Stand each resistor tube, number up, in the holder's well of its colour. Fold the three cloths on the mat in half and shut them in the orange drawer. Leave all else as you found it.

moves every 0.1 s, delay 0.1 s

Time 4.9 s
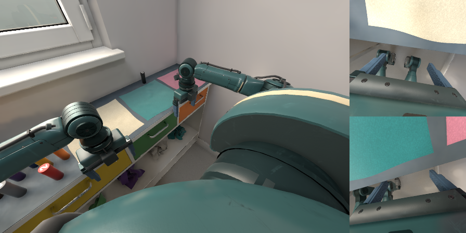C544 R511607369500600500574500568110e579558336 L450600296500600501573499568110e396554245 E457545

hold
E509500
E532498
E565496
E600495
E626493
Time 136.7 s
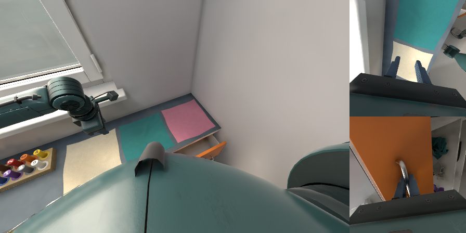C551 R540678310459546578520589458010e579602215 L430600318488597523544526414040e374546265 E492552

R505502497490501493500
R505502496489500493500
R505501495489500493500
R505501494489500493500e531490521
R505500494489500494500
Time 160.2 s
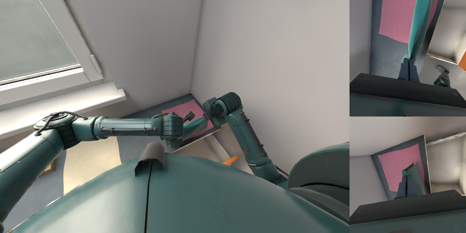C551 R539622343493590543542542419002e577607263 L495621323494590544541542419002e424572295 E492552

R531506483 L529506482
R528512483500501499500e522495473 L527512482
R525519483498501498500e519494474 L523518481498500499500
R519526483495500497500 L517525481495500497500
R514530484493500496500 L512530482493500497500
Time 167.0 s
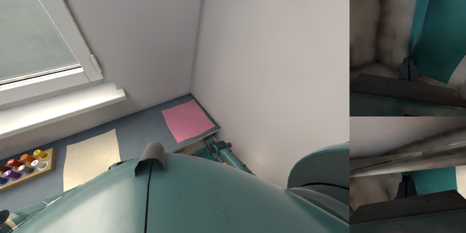C551 R553698338495592539543537418002e573610253 L509698318495592540542538418002e461598271 E492552

R497499506502501501500 L497499505503500501500
R497499506502500501500 L497499506503500501500
R497500506503500501500 L497500506502500502500
R497500506503500501500 L498500506502500502500
R497499506502500501500 L497499505502500501500
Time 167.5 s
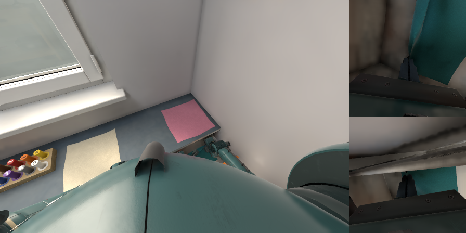C551 R551698341494590543542542419002e571610255 L508698320493590543541542419002e462597271 E492552

R497499506502500501500 L496499506502499501500
R498500505502500501500 L497500505502499501500
R499500503 L499500503
hold
hold
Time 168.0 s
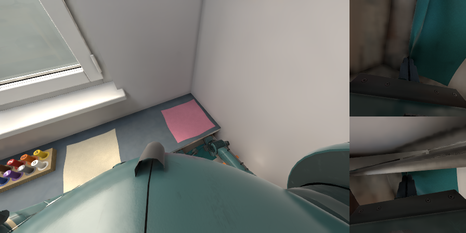C551 R550698343492589545541544420002e570610256 L506697323492588546541545421002e464597270 E492552

hold
R500498499 L500498499
R501496497 L501495497
R503492495 L502491494e488498508
R505488492 L503488492
R505485491e513498487 L504486491
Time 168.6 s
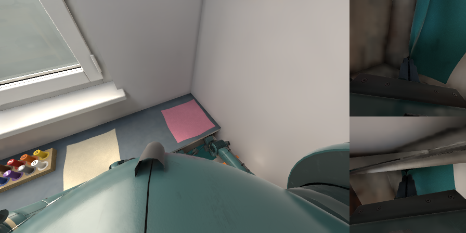C551 R551696342492589546541544420002e572610254 L507695322492588546541545421002e461597272 E492552

R505485490499500500500 L504486490499500500500
R505484491 L505485490
R505484492 L504485491
R504484493 L504484492
R503483494502500500500 L502483494501500501500
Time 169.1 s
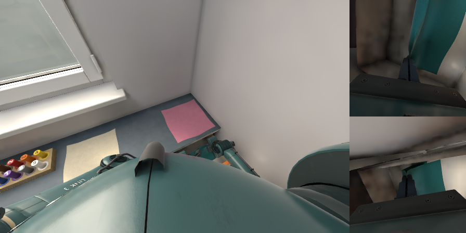C551 R553688337492589545541544420002e578609247 L509687317492589545541544420002e454596275 E492552

R502482497504500501500 L502482496503500502500
R502482498504500502500 L501482498505500502500
R501481499504500502500 L501481498505500502500
R501481499505500502500 L500481499505500503500
R501481499505500503500 L500481499505500503500e499495507
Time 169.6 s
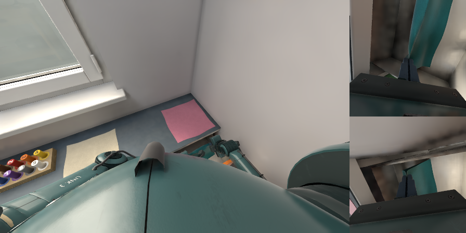C551 R554678335490586549540549422002e582608240 L510678315490586550540550423002e451595278 E492552

R501481500506500503500 L500481500505500503500
R499483503507500503500 L499483502506500504500
R497485507509500504500 L496486506508500505500
R494492512510500505500 L494492512511500505500
R492500516511500506500 L492499516512500505500
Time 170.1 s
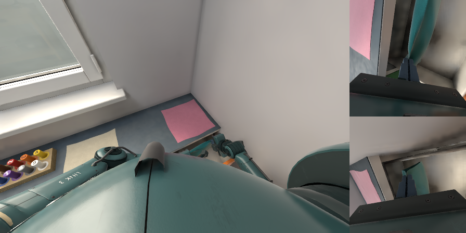C551 R554669336485579559537560429002e584606235 L510668316485579559536560429002e451593280 E492552

R491504518511500506500 L491504517511500506500
R492504517510500505500 L492504516510500505500
R494503512508500503500 L494503512507500504500
R496502507505500502500 L496502507505500503500
L498501503
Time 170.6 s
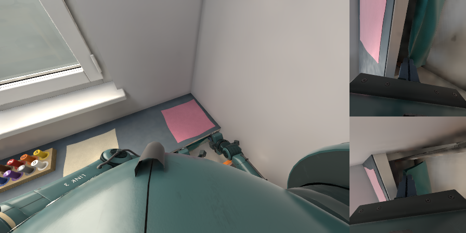C551 R550670344478566572531574441002e582607237 L506669324479565573530575441002e455593278 E492552

R500500501501501501500
hold
R500501500500500500500
hold
hold
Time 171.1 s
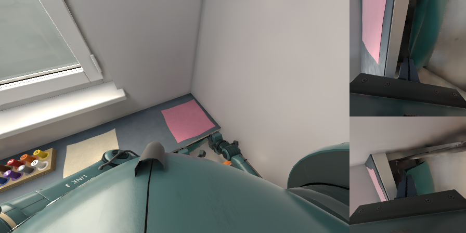C551 R549670345478564573530576442002e581608237 L506669324478564574529577443002e455594278 E492552

hold
hold
hold
hold
hold
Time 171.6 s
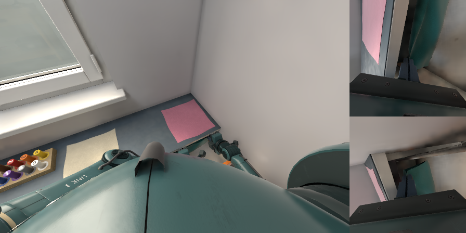C551 R549670345478564573530576442002e581607238 L506669324478564574529577443002e455594278 E492552

hold
R501501499499500500500 L500502499499499499500
R502504497498500499500 L501504497497499498500
R503508495495500497500e502499502 L502508494495500498500
R504511492493500496500 L504511492493500497500
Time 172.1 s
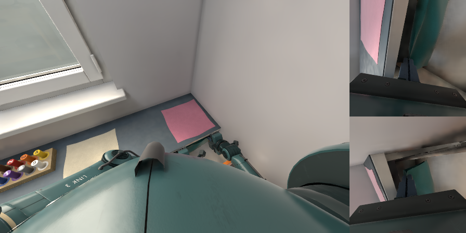C551 R550671344478565572530575441002e581607238 L506670324478565573531575442002e455594278 E492552

R505513492492500496500 L504513491492500496500
R505514491492501496500 L505513491492500495500
R505514491491501495500 L504514491492500495500
R505514491491500495500 L504514491491500496500
R505514491491500495500 L504514491490500496500
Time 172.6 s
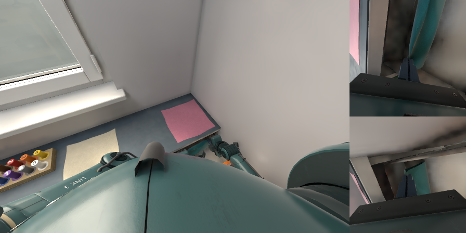C551 R552677340484576562535564431002e581608239 L508677320483576563535564432002e454595276 E492552

R505513491490500495500 L504514491490500495500e498500501
R504513491490500495500 L504514491490500495500
R505514491490500495500 L505514491490500495500
R505515491490500495500 L505514490489500495500
R505514492490500495500 L505514491490500495500
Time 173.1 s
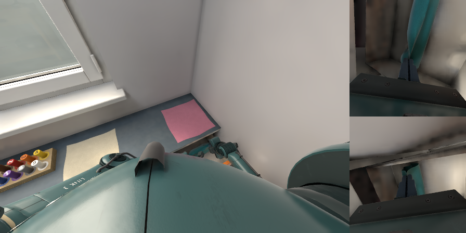C551 R554685335491587548540547422002e580608242 L510684315490587549540548422002e454596276 E492552

R505514492491500495500 L504514491491500495500
R504513492492500496500 L504513491492500495500
R504513491492500496500 L504513491492500496500
R504513491492500496500 L504513492492500496500
R504513492492500496500 L504513492492500496500
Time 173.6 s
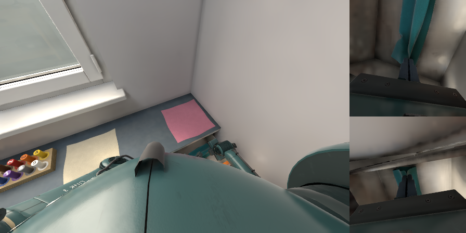C551 R557692331498594533544531416002e577609247 L513691310498594534544531416002e455597274 E492552

R504512492493501496500 L504512492493500496500
R504509495495501497500 L503509494495500497500
R503506496496500498500 L502505497497500498500
L501502498
L500501499499500500500
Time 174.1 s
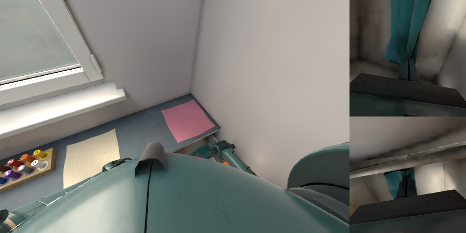C551 R558697327504597523545519413002e575610251 L514697307504597524545520413002e457598272 E492552

hold
hold
R500500499499500499526 L500499499499500500526
R501500498 L501499498498500499500
R501499498498500499500 L502499498497500498500
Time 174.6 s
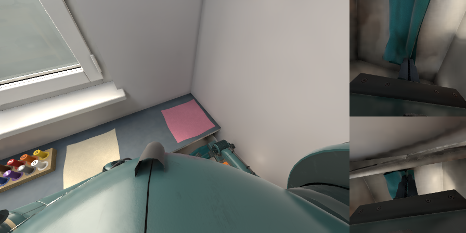C551 R559697327504598522545518413009e575610251 L514697307504597523545519413007e457598272 E492552

R502499497496500498500 L502499498497500498500
R501499497496500498500 L502499497497500499500
R501500496497500498500 L501500497497500499500
R501499497498500499500 L501500497497500499500
R500499499498500499500 L501499498498500499500
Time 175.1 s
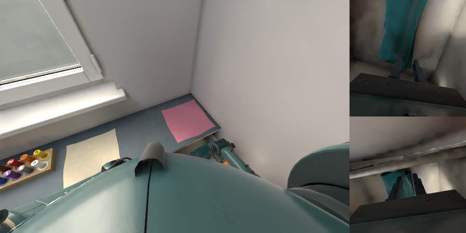C551 R559697325507598517546512412028e575610252 L515697305506598518545513412028e456598272 E492552

R500496500 L500496500
R499491501 L499491501
R500483501501500501500e509497496 L499483501e487495511
R499476502 L499475501501500501500
R500472501501500501500 L499472502
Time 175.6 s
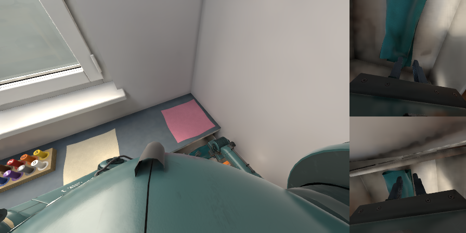C551 R559693326508598516546511412028e576609251 L516693305507598516546511412028e453597274 E492552

R499470502 L499471502501500501500
R499470502502500500500 L498470503502500501500
R498470503502500501500 L498470503502500501500
R498470504503500501500 L498470504503500501500
R498470505503500502500 L498471504503500502500
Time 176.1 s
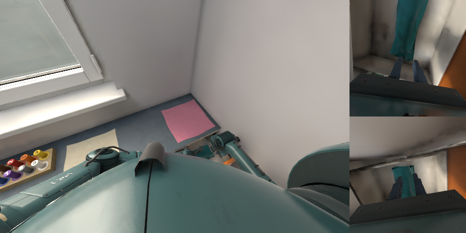C551 R559678327506598519545514412028e581608248 L515677306506598519545514412028e445594280 E492552

R498470504503500502500 L498471504503500502500e493489512
R498470505503500502500 L497470505503500502500
R497471505504500502500e508497500 L497471505503500502500
R497473505504500501500 L498473504503500502500
R499480503502500501500 L498480503503500502500
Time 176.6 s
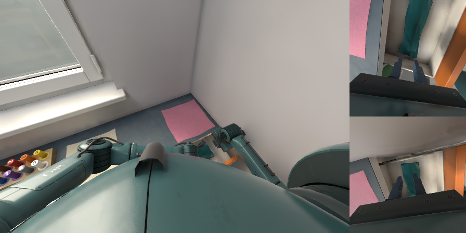C551 R557662329503597525545521413028e584607246 L514661309503597525545521413028e440588286 E492552

R499487502501500501500 L499488502
L499495502
hold
L500500500
hold
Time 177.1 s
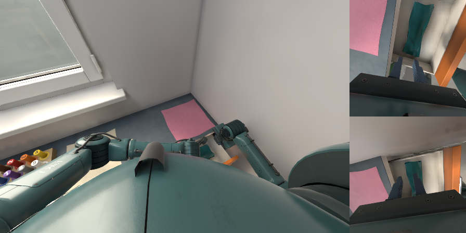C551 R557655330502596527545523414028e585606247 L513655310501596527545524414028e439586287 E492552

hold
R500503500 L501504499
R500508499499500499500 L501508498499500499500
R501516497497500499500 L501516497497500499500
R502522497496500498500 L501523497496500498500
R502526497496500498500 L502527496496500498500
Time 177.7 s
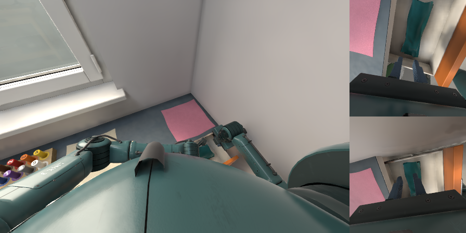C551 R557660329503597524545520413028e585607247 L513660309502597525545521413028e440588286 E492552

R502528496496500498503 L502527496496500498503
R502528496496500498500 L503527496496500497500
R502528496496500498500 L503527496496500497500
R502528496495500497500 L502528496495500497500
R502528496494500497503 L502527497494500497500e509505494
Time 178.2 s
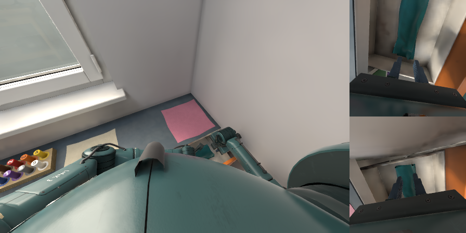C551 R558675327507598517546512412028e581608249 L515674307506598517546513412031e443593281 E492552

R502527497494500497500 L502527497494500497500e510504494
R501524498495500497500 L502525498495500497500
R501518498496500498500 L501519498496500498500
R501511499 L501511499498500498500
R501506499499500500500 L500505499499500499500
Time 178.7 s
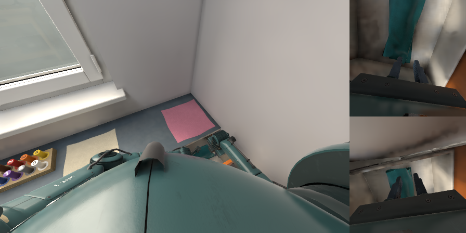C551 R559687326512599508546501411031e576609254 L515687306511599508546502411031e448595278 E492552

hold
hold
hold
R500502500 L500502500
R500505500 L500505500
R500510500499500499500 L500510500499500500500
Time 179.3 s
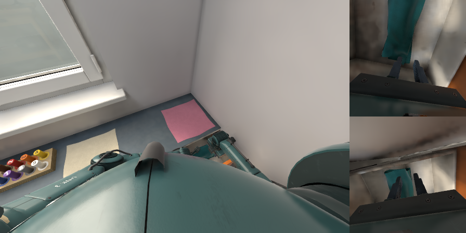C551 R559689326512599507546501411031e576609255 L515688305512599508546502411031e449596277 E492552

R500514499498500499500 L500514500498500499500
R500517499498500499500 L501516500
R500516499 L500516499499500499500
R500512500499500499500 L501512499
R500508499 L500508500
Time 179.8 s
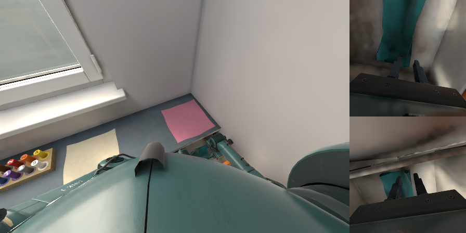C551 R559696326513599505546498411031e573609258 L515696305513599505546499411031e454597274 E492552

hold
L499501500499500500500
hold
R500500500500500500491 L500500501500500500491
hold
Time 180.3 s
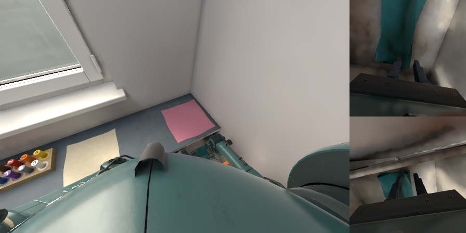C551 R559697325514599504546497411030e572609259 L515697305513599504546498411031e456597273 E492552

hold
hold
R500500501500500500492 L500500500500500500492
hold
R500500500
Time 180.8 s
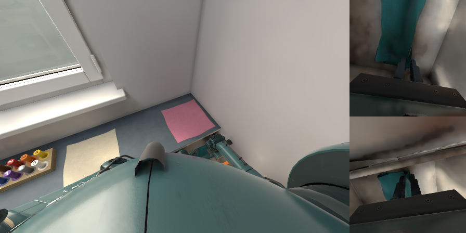C551 R559697326514599504546497411014e572609259 L515697305513599505546498411014e456597273 E492552

hold
R500500500500500500486 L500500500500500500486
hold
hold
hold
hold
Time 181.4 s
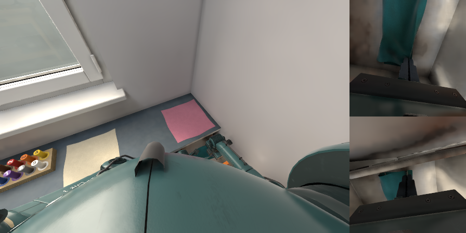C551 R559697325514599504546497411002e572609259 L516697305513599505546498411002e456597273 E492552

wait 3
R501499499 L500499499
R501498498499500500500 L500498498499500500500
R502495496498500499500 L501495497498500499500
R503493495498500499500 L503493495498500499500
R504492493498500499500 L503492494498500499500
R504492493497500499500 L503492493497500499500
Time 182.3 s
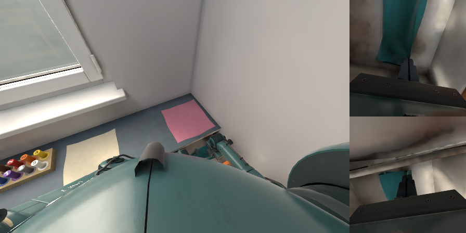C551 R560695324515599502546495411002e573609258 L516695304514599503546496411002e454597274 E492552

R503492493497500498500e507498499 L503492493497500498500
R503492493497500498500e506498499 L503493492497500498500
R504493492496500498500e504499499 L504493492496500498500
R505493492495500498500 L505493492494500498500
R505494492494500497500 L505494492494500497500
